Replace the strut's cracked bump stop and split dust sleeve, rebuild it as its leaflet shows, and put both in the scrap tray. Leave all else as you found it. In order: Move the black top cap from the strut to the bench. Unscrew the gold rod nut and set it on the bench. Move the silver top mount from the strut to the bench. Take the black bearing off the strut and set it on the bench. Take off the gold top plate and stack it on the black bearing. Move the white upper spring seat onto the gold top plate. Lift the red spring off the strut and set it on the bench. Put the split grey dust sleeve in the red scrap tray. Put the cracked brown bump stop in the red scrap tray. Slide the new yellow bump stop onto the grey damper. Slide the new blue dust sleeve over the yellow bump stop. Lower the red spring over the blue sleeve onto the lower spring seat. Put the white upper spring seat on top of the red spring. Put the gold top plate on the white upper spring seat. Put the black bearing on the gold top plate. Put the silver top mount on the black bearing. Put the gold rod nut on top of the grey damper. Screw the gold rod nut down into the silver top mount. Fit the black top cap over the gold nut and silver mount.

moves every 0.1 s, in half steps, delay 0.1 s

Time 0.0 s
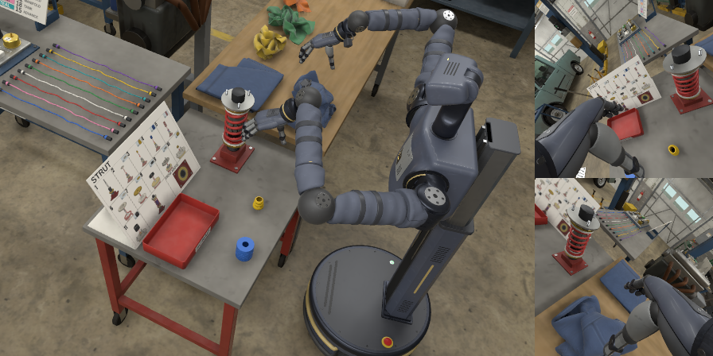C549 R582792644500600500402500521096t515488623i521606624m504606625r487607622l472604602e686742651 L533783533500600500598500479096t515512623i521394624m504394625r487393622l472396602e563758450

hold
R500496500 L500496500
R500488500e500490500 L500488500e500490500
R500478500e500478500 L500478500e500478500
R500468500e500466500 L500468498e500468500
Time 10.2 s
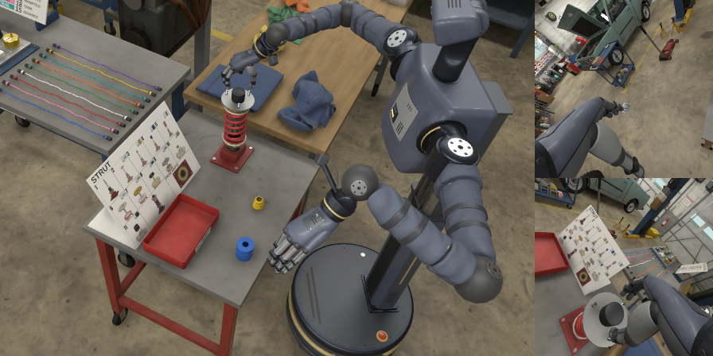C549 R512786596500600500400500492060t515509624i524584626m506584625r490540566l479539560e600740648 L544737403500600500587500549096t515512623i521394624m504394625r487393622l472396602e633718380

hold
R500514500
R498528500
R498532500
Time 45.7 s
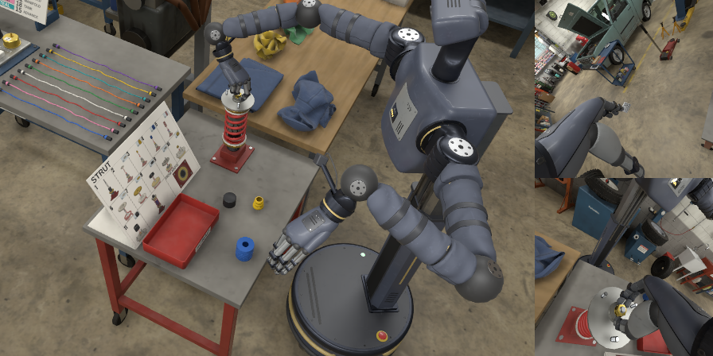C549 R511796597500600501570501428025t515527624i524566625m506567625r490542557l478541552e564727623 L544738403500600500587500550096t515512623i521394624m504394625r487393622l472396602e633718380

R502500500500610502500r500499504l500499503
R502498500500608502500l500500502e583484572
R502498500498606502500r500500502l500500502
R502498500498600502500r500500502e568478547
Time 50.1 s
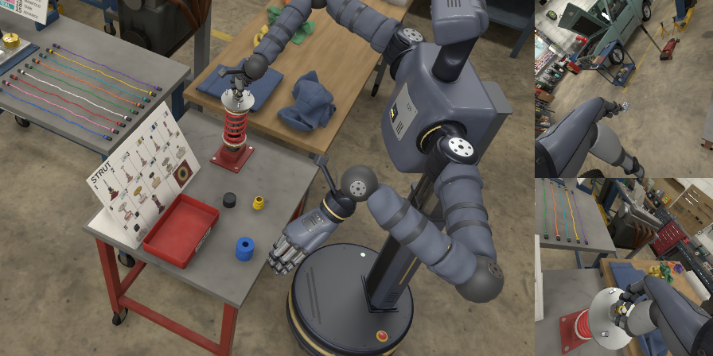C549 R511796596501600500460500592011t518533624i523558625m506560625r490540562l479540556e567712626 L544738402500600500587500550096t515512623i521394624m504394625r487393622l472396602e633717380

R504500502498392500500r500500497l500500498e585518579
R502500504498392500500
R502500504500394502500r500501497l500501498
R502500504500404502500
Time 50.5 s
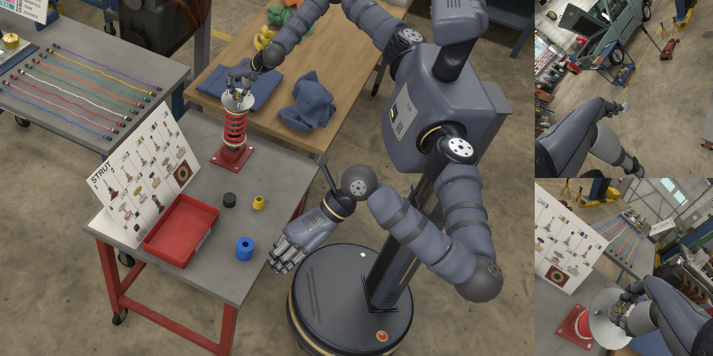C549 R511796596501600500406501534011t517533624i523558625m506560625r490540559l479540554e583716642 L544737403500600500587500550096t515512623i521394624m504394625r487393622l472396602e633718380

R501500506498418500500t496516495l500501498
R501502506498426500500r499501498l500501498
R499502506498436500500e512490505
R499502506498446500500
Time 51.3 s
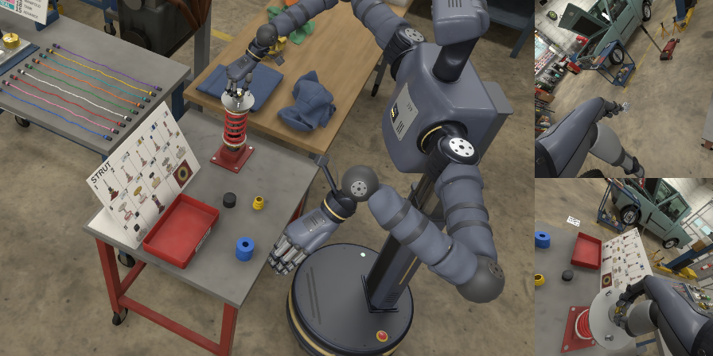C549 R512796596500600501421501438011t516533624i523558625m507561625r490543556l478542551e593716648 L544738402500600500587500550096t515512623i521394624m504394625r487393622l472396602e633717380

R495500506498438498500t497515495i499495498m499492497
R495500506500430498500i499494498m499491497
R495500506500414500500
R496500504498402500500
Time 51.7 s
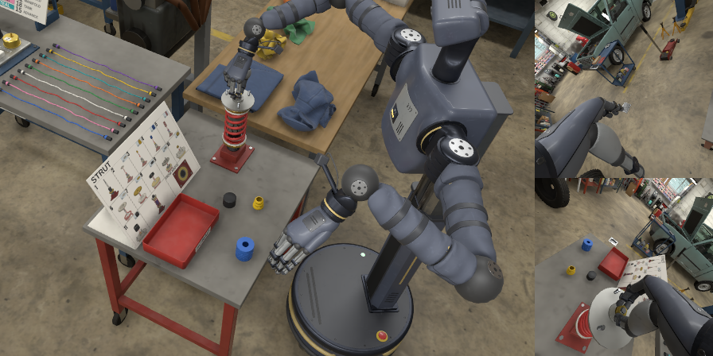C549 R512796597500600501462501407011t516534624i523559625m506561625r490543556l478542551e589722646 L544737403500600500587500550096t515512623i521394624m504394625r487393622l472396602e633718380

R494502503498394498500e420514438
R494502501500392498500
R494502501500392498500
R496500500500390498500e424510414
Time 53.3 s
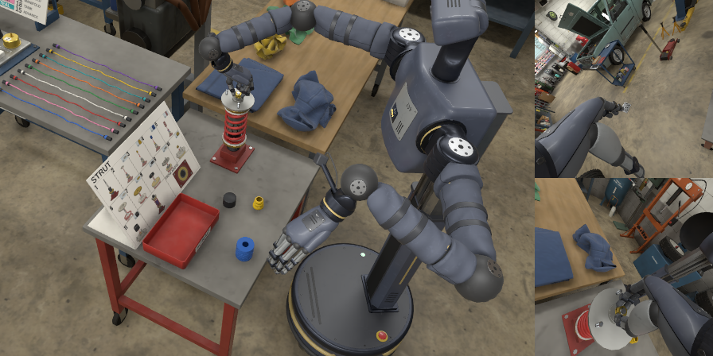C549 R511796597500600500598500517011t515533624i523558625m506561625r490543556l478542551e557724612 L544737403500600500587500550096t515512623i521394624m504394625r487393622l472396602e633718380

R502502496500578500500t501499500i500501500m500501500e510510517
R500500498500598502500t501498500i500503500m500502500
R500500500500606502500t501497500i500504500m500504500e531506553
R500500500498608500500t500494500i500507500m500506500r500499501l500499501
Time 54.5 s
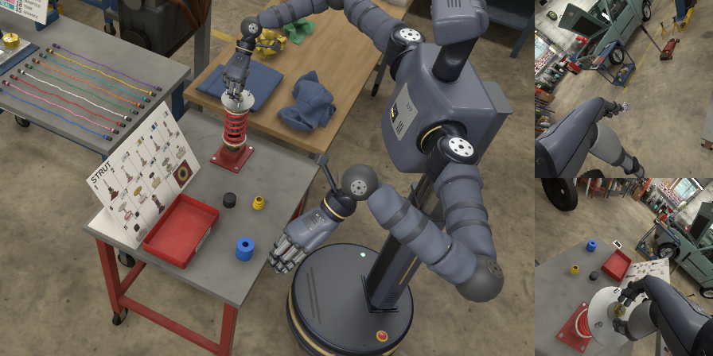C549 R511796597501600501453501412028t515525624i524569625m506568625r490540565l479538558e588723645 L544737403500600500587500550096t515512623i521394624m504394625r487393622l472396602e633718380

R502502500500562502500l500501501
R502502500500560500500
R502500498500558500500
R500498498500556500500
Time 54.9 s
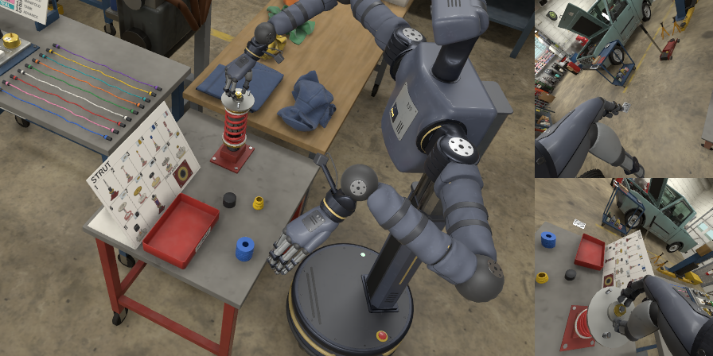C549 R511796597501600500418501442028t515525624i524569625m506568625r490540566l478539559e594718648 L544737403500600500587500550096t515512623i521394624m504394625r487393622l472396602e633717380

R500498498500556500500
R498500500500560500500
R498500502500568500500
R498500502502574500500
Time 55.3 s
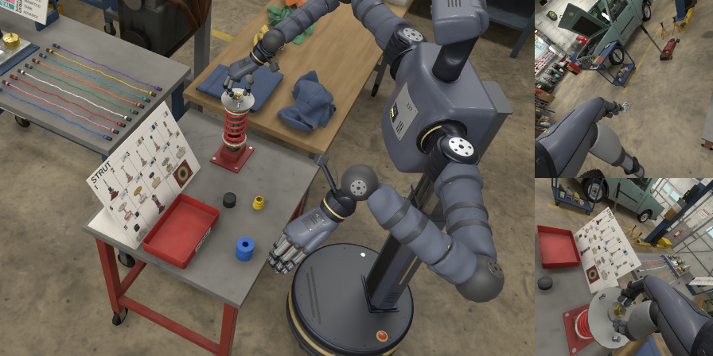C549 R511796597501600500402501483028t515525624i524569625m506568625r490540566l478539559e594718648 L544737403500600500587500550096t515512623i521394624m504394625r487393622l472396602e633717380

R498498500502584500500
R498500500500596500500
R498500500500606500500e428502451
R498500500502610500500
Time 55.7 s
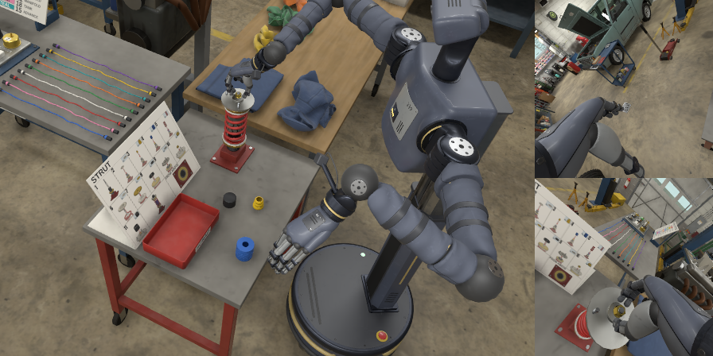C549 R511796597500600499412501547028t515525624i524569625m506568625r490540566l478539559e586720644 L544737403500600500587500550096t515512623i521394624m504394625r487393622l472396602e633717380

R500500500502610498500
R502502498502610498500e428510433
R502502498500610498500
R500500500500610498500
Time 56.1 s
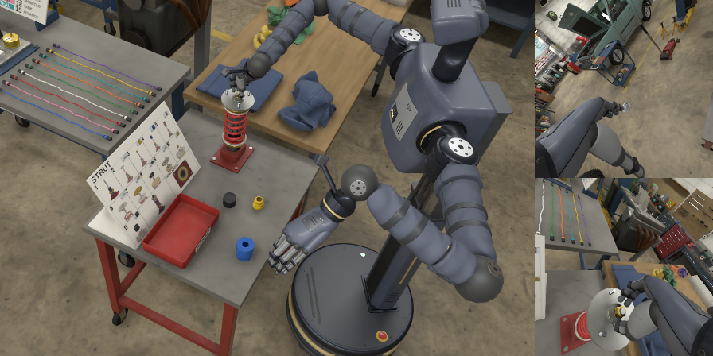C549 R511796597499600500475500597028t515525624i524569625m506568625r490540566l478539559e571722631 L544737403500600500587500550096t515512623i521394624m504394625r487393622l472396602e633718380

R502500500500610498500e456522441
R502502498500608498500e463504446
R502500498500594498500e468488453
R500498500500566498500e477484466
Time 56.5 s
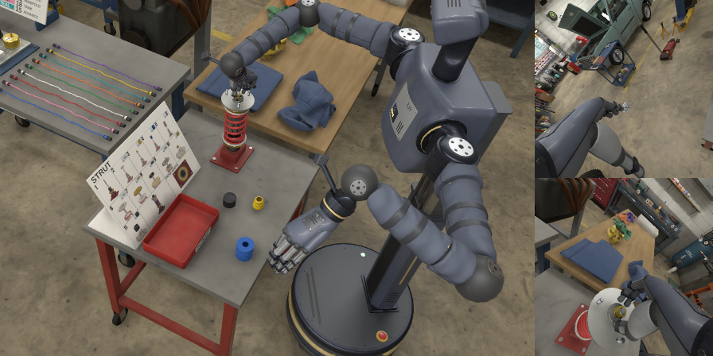C549 R511796597499600500553500585028t515525624i524569625m506568625r490540566l478539559e561725619 L544737403500600500587500550096t515512623i521394624m504394625r487393622l472396602e633718380

R500498500500546500500e483462470 Le500504500
R500500500500526500500e488462477
hold
hold
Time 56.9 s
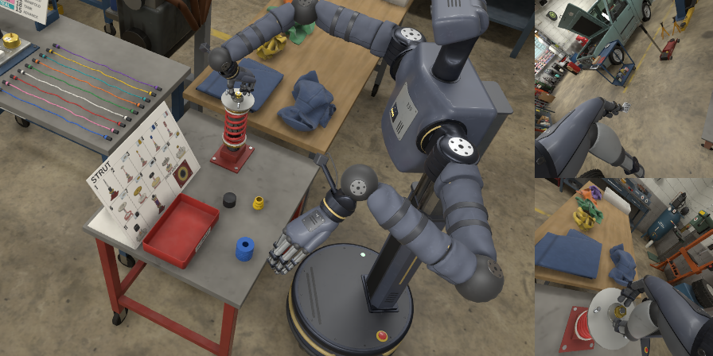C549 R511796597500600501575500566028t515525624i524569625m506568625r490540566l478539559e557719612 L544737403500600500587500550096t515512623i521394624m504394625r487393622l472396602e633718380

hold
Rt500503500i500498500m500497500
Rt500505500i500491500m500495500
hold
R502500500500494500500t500505500i499496500m500495500
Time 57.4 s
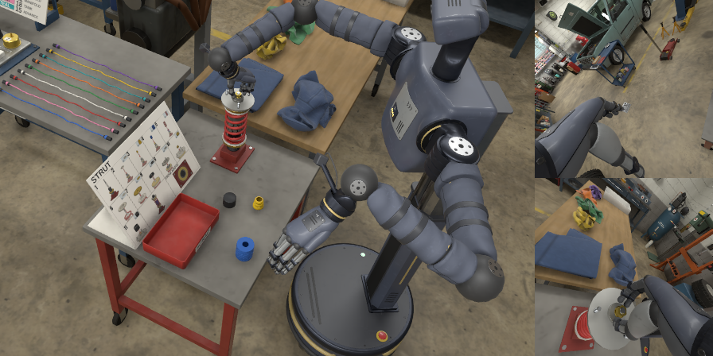C549 R511796597500600500575500566023t515528624i524566625m506566625r490540566l478539559e557718612 L544737403500600500587500550096t515512623i521394624m504394625r487393622l472396602e633717380

R502500500500476500500t500504500i499497500m500495500
R500498502500456500500t500501500
R500498502500426500500t500504498m500499499e514474521
R500500500500402500500t500509497i500497499m500498498r500500497l501500498
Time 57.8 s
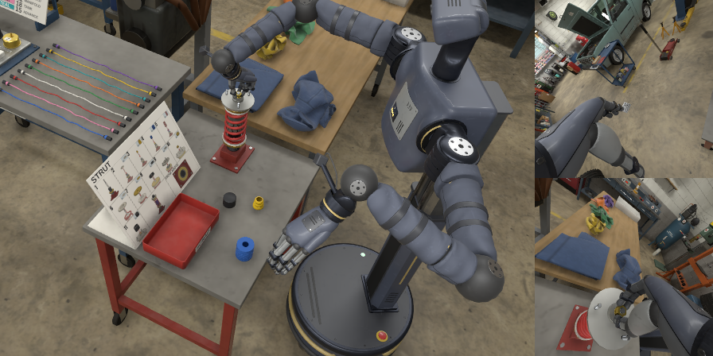C549 R511796597500600500562500578015t515531625i523560625m506561626r490540566l478539559e558717614 L544737403500600500587500550096t515512623i521394624m504394625r487393622l472396602e633717380

R502500500500394500500t500514495i499496498m500497497
R504500500498392500500t499514496i499495498m500495498r500500497l501500497
R504498502500392500500t499515495i499495498r500500497e552496567
R504498504500392500500m500494498r500500497l501500498e563510575
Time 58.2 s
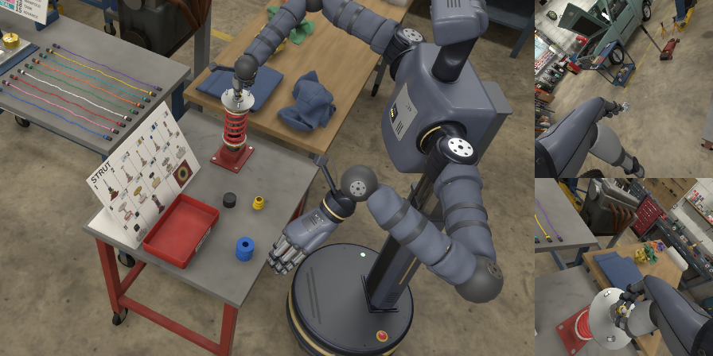C549 R511796596500600500490500599012t517533624i523559624m506561624r490540563l479539557e564712623 L544738402500600500587500550096t515512623i521394624m504394625r487393622l472396602e633718380

R504498504500392500500i499494498m500493497r500500497l500500498
R504498504500392500500r500500497l500500498e585520579
R502498504500392502500l500500498
R501498506498394502500r500501497l500501498
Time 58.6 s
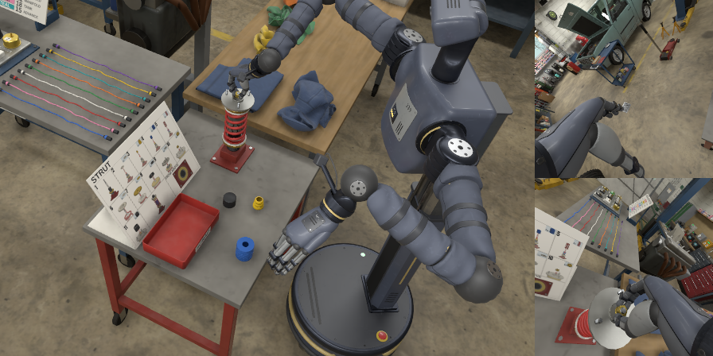C549 R511796596501600500420501560011t517533624i523558624m507561625r490540560l479539554e579715638 L544738403500600500587500550096t515512623i521394624m504394625r487393622l472396602e633718380

R501498506498406502500
R499498506500418500500e544494524
R499500506500426500500t498514496r499501499l500501499
R499498506498436500500
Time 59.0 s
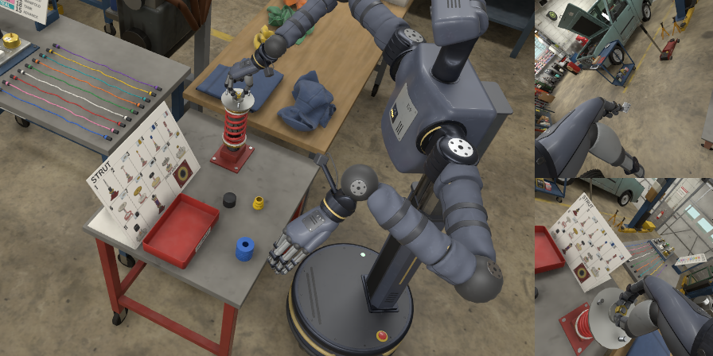C549 R511796596501600501400501493011t517533623i523559625m507561625r491541557l479540552e592716647 L544737403500600500587500550096t515512623i521394624m504394625r487393622l472396602e633718380

R499498506498446500500
R497500506498450502500r500502499l500501499
R497500506500450502500e500520502
R495498508500446500500
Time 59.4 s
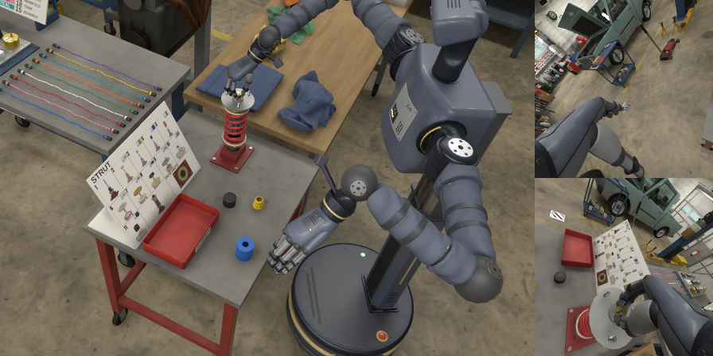C549 R512796596501600500413501450011t516533624i523559625m507561625r490542556l478541552e594715648 L544737403500600500587500550096t515512623i521394624m504394625r487393622l472396602e633718380

R495500508498440498500e488528497
R495500506498438500500
R495500506498430500500
R496500504498414500500t497513495
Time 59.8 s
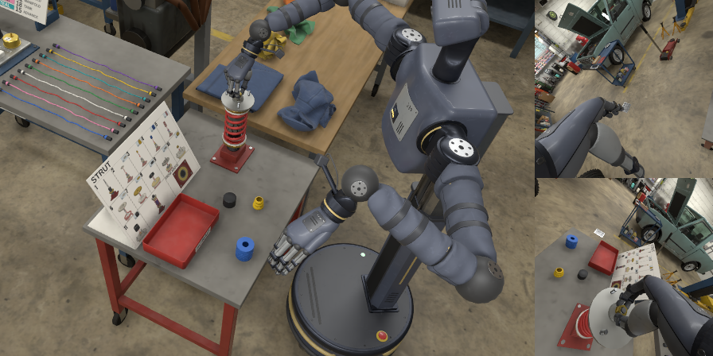C549 R512796596500600501443501418011t516534624i523559625m507561625r490543556l478542551e591721647 L544738402500600500587500550096t515512623i521394624m504394625r487393622l472396602e633718380

R496498504498402500500
R494498501500396500500e418512440
R494500501500392498500
R496498500500390498500
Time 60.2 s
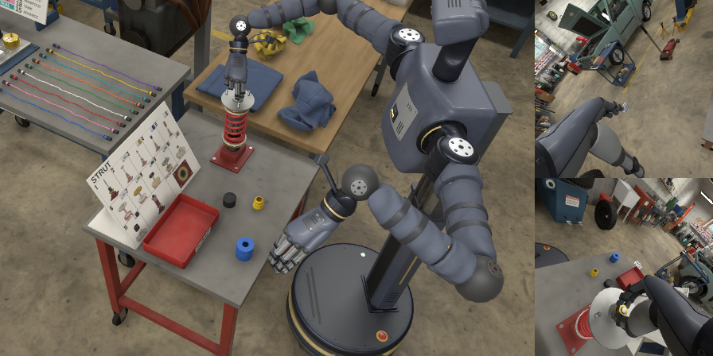C549 R512796597500600501510501400011t516534624i523559625m507562625r490543556l478542551e578725638 L544737403500600500587500550096t515512623i521394624m504394625r487393622l472396602e633718380

R496498500500390498500e422508414
R496498498500392498500
R496498498500392498500
R498498498500390498500e460490436
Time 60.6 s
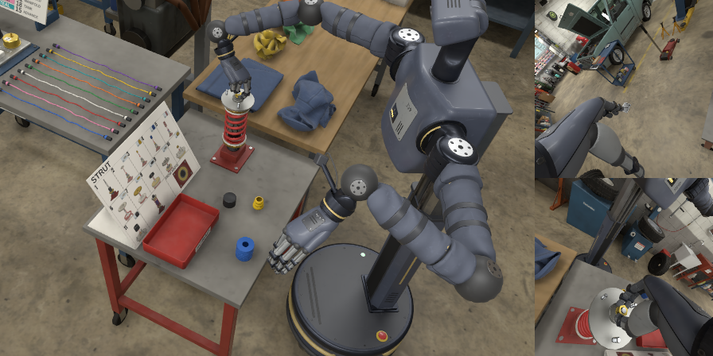C549 R511796597499600500580501440011t515534623i523558625m507562625r490543556l478542551e563726621 L544737403500600500587500550096t515512623i521394624m504394625r487393622l472396602e633718380

R500498496500400498500
R500498496502420500500t501513496m499491497
R500498496502446500500
R502498496500474498500
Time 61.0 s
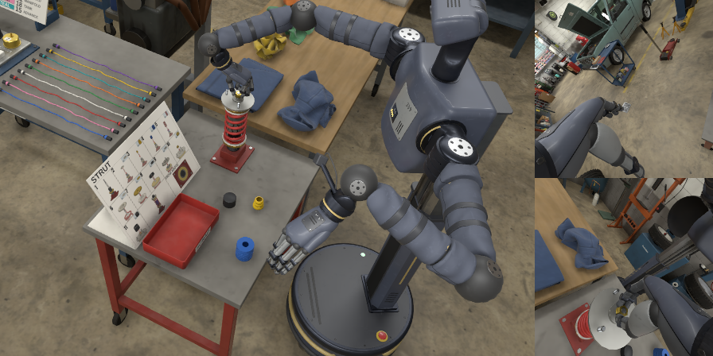C549 R511795597499600500600501508011t513533623i523557624m507562625r490543556l478542551e557724613 L544738403500600500587500550096t515512623i521394624m504394625r487393622l472396602e633718380

hold
hold
R500488496
R502472496
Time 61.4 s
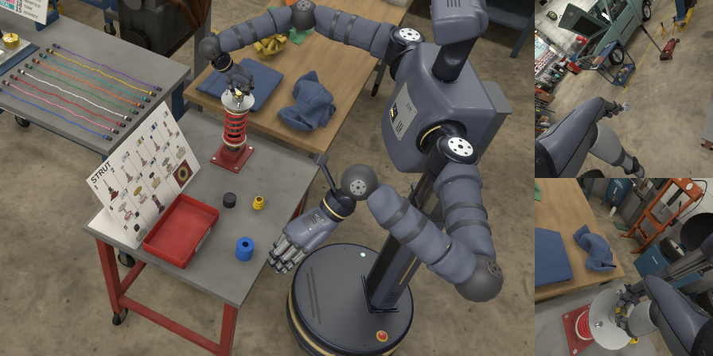C549 R511795597500600500598500520011t514533624i523557624m506561625r490543556l478542551e557724612 L544737403500600500587500550096t515512623i521394624m504394625r487393622l472396602e633718380

R502462498
R504460496500504500500e503476508
R521474492500520500500t502514496i500496499e512482521 Le502494502
R538492484500538500500e523494536
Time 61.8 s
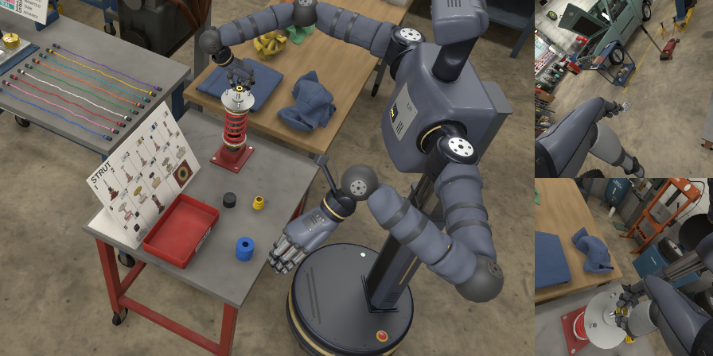C549 R511788597500600500598500519011t514533624i523557624m506561625r490543556l478542551e558720613 L544737403500600500587500550096t515512623i521394624m504394625r487393622l472396602e633717380

R551510469500556500500e530506547
R559518454500570500500e535510554
R558526441498576500500e537512552
R550532437498576500500e539514548
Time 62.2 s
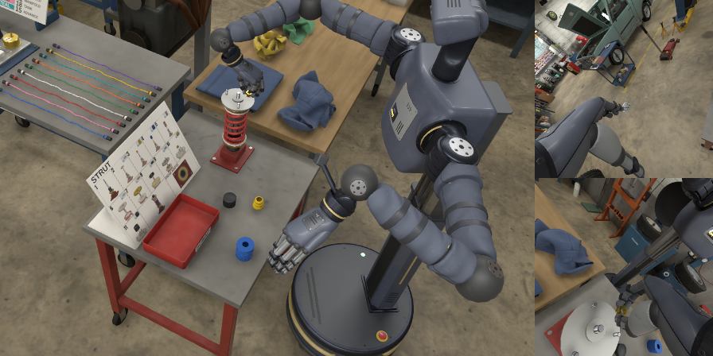C549 R521789590499600501598501480011t515534624i524557625m506562625r490543556l478542551e564720623 L544737403500600500587500550096t515512623i521394624m504394625r487393622l472396602e633717380

R538544439498576500500e534522540
R527560446498578500500e531524533
R518572456498578500500
R513578465498576500500
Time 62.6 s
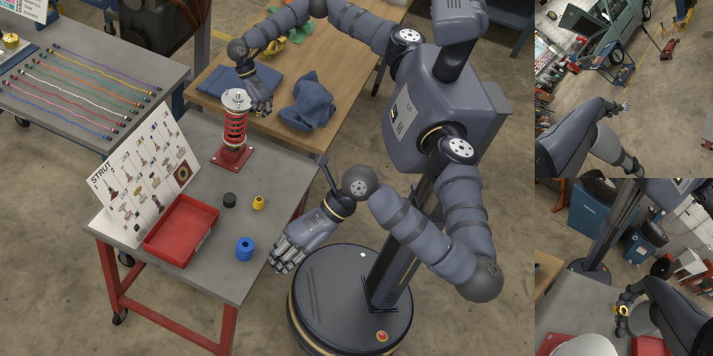C549 R530799577500600501572501430011t515534624i524557625m506562625r490543556l478542551e571724631 L544737403500600500587500550096t515512623i521394624m504394625r487393622l472396602e633718380

R509582473498576500500
R506584477498576502500e528528521
R504586480498576502500t502513495m499491495e521522514
R502586484500576502500e513520507
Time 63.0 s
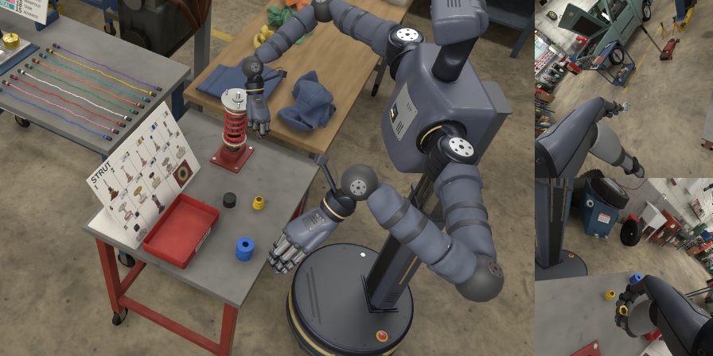C549 R532816571501600501523501403011t515534624i524557625m506562625r490543556l478542551e577730636 L544737403500600500587500550096t515512623i521394624m504394625r487393622l472396602e633718380

R499584488500574502500e502518498
R499582488500572502500e483508484
R501562492500554502500e470494475
R499538494500534502500e459478466
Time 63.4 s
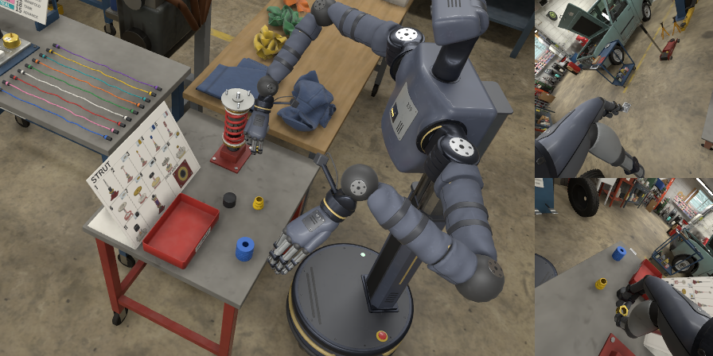C549 R533834567501600501468501405011t516534623i524557625m505561624r490543556l478542551e576734635 L544737403500600500587500550096t515512623i521394624m504394625r487393622l472396602e633717380

R498526496500524502500
R500526498500522502500e451468451
R498524500500522502500e469492465
R498526502502522502500e486510481
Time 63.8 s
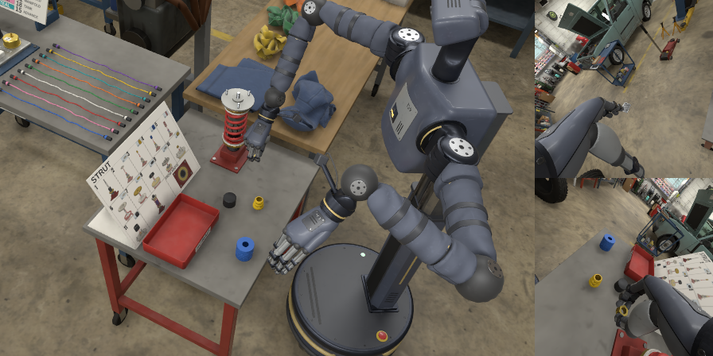C549 R533841566501600499448500415010t516534623i524557625m505561624r490543556l478542551e567728627 L544737403500600500587500550096t515512623i521394624m504394625r487393622l472396602e633718380

R500532500500526500500t501513497i498495498m500492497e490520483
R500554498500546500500e483538468
R500576496500564500500e480560454
R500584498502570500500e485572450
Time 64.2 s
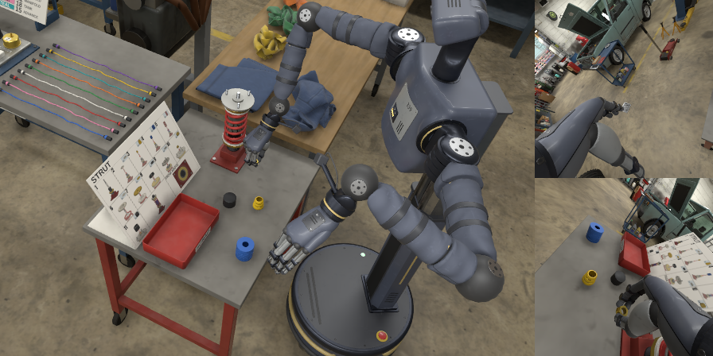C549 R532850566500600499429500430011t515533624i523557624m505561624r490543556l478542551e564733622 L544737403500600500587500550096t515512623i521394624m504394625r487393622l472396602e633717380

R500580500500564502500e487568444
R502566502498544502500e491556449
R502552500498524502500e498544464
R502536500e500532476
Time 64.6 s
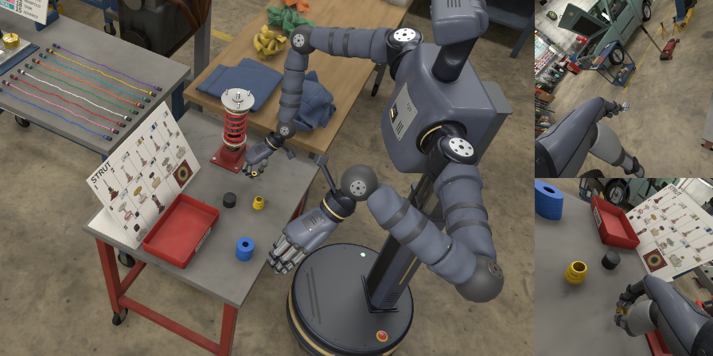C549 R532866566500600499406500467011t515534624i523557624m505561625r490543556l478542551e561747611 L544737403500600500587500550096t515512623i521394624m504394625r487393622l472396602e633717380

R500522498500504500500
hold
hold
R500504500t501514495m501493497
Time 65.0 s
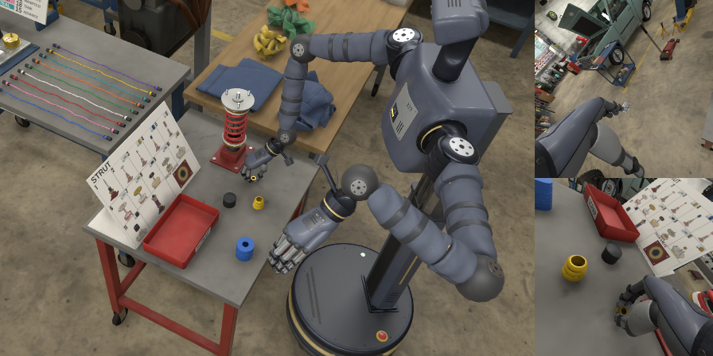C549 R532872566500600499404500472010t515534624i523557624m505561625r490543556l478542551e561752607 L544737403500600500587500550096t515512623i521394624m504394625r487393622l472396602e633717380

hold
Rt501510497i500497499m500495498
Rt500503500i500499500m499498500
Rt500499500i500501500m499500500
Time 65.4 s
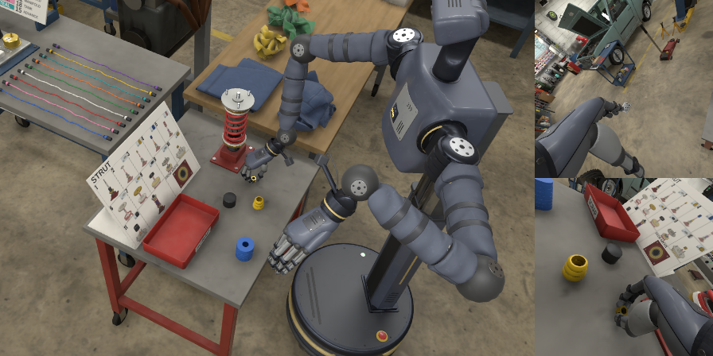C549 R532872566500600499404500472011t515534624i523558624m506562625r490543556l478542551e561752607 L544737403500600500587500550096t515512623i521394624m504394625r487393622l472396602e633717380

Rt500497500i500502500m499502500
Rt500496500i500503500m500503500
Rt500494500i500505500m500504500
Rt500489501i500509501m501509500r500499502l500500503
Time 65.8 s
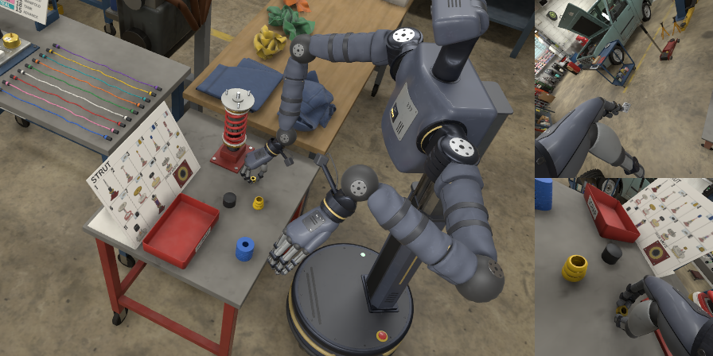C549 R532872566500600499404500472014t515532624i523560625m505564625r490543556l478542551e561752607 L544737403500600500587500550096t515512623i521394624m504394625r487393622l472396602e633717380

Rt500488501m501510500r500498506l501498505
Rt500488501i500506500m501509500r500498504l501497505
Rt500490501m501503500r500497504l501498505
R502498500500498500500m500498501r500498503l500500503
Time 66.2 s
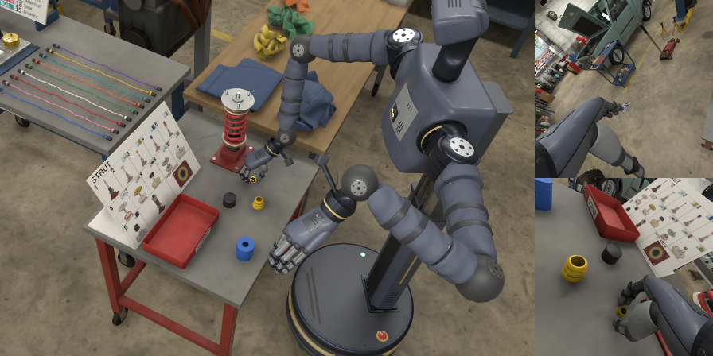C549 R532872566500600499404499472031t515524624i523568625m506574625r490541560l479540555e561752607 L544737403500600500587500550096t515512623i521394624m504394625r487393622l472396602e633717380

R502482498502490500500t500500501i500499500m500499500r500500505l500500503
R500466498502482500500t501512498i500496499m500497499r500501502l500500501e498470522
R500460496502480500500t501520496i500493499m500495498r500501499l500500498e505470533
R501462494500478500500t500501499i500502500m500501500r500500501l500500501e510474537
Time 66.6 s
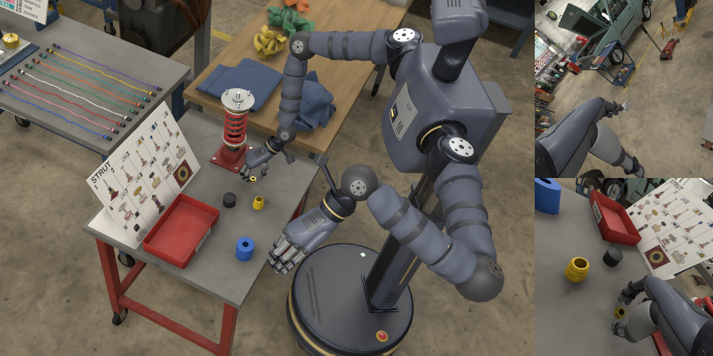C549 R532868566500600500406500466033t515522625i523568625m506573625r490540565l478539559e561748609 L544737403500600500587500550096t515512623i521394624m504394625r487393622l472396602e633718380

R501454492500472500500t499494501i500504501m500499501e512470539
R501446488500468498500l500500502e509460535
R499440488500466500500e501448526
R501440486498464500500l501500500
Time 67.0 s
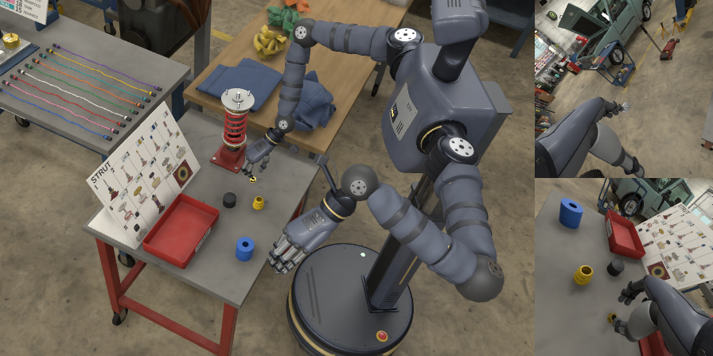C549 R533858564500600501415500447030t515525624i523570625m506571625r490540566l478539560e563741617 L544737403500600500587500550096t515512623i521394624m504394625r487393622l472396602e633717380

R503440486498464498500
R501440486500464498500
R501440488500464500500e504450517
R501438488500464500500e508458517
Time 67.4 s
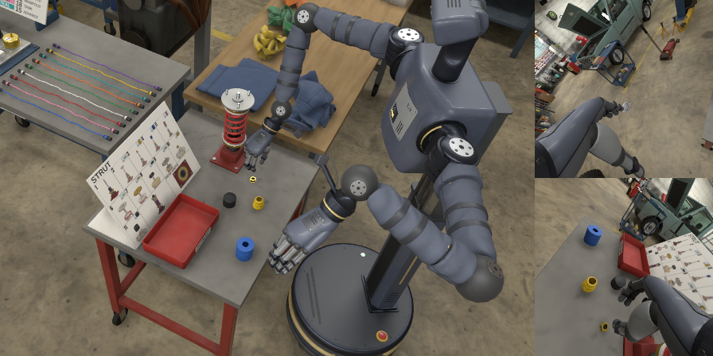C549 R533845561500600500432500426031t515524624i523570625m506570625r490540566l479539560e562729620 L544737403500600500587500550096t515512623i521394624m504394625r487393622l472396602e633718380

R501438486500464500500e507458513
R499444486498466500500
R501462492498474498500
R499474494498484500500
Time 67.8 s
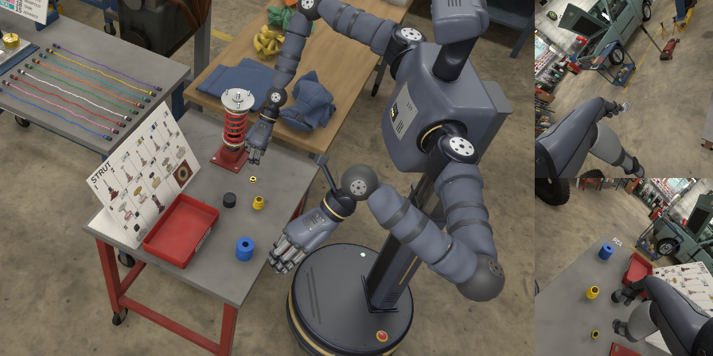C549 R533832558500600500455500411031t515523624i523570625m506570625r490540566l479539560e564720623 L544737403500600500587500550096t515512623i521394624m504394625r487393622l472396602e633717380

R501480494498488500500
R502480496500488498500e504490504
R500480498502490500500e505492507
R500478496502488500500e507496509
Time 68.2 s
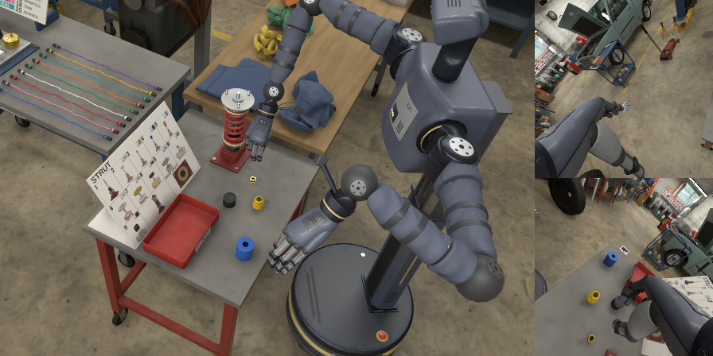C549 R533826557500600499465499406031t515523624i523570625m506570625r490540566l479539560e564717624 L544737403500600500587500550096t515512623i521394624m504394625r487393622l472396602e633718380

R501464492500478500500e513498515
R501448488500470500500e520504524
R501446488500470500500e522508526
R503454492500472500500e518512522
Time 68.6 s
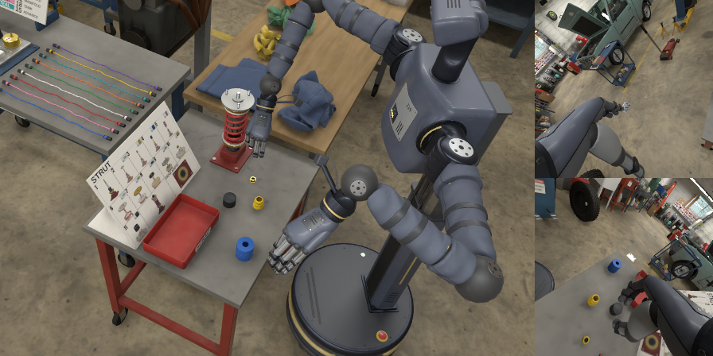C549 R533818555500600500480500402031t515523624i523570625m506570625r490540566l479539560e567716628 L544737403500600500587500550096t515512623i521394624m504394625r487393622l472396602e633718380

R502472496500482498500 Le498502500
hold
hold
R498500498
